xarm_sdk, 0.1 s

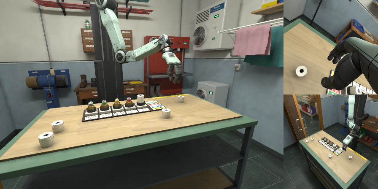R 529 327 165, 0 0 -100, 99 -12 0, 56, tips 19 19 149, 30 94 150, 8 94 150, -13 48 79. Base. Camera 1236 -121 300, -91 31 -27, 32 95 -2
arm.set_servo_cartesian([529.5, 326.6, 164.9, -179.8, 0.3, 83.2])
arm.set_gripper_position(415)
arm.move_thumb(19.3, 18.6, 148.7)
arm.move_index(30.4, 93.9, 149.8)
arm.move_middle(8.3, 94.1, 149.6)
arm.move_ring(-13.1, 48.2, 79.4)
base.move(0.0, 0.0, 0.0)

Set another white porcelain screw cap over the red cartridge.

arm.set_servo_cartesian([528.3, 354.6, 159.3, -180.0, 0.0, 91.4])
arm.set_gripper_position(414)
arm.move_thumb(19.4, 18.8, 148.6)
arm.move_index(30.3, 93.8, 149.8)
arm.move_middle(8.2, 94.7, 149.5)
arm.move_ring(-13.1, 48.9, 78.8)
base.move(-0.1, 0.0, 0.0)
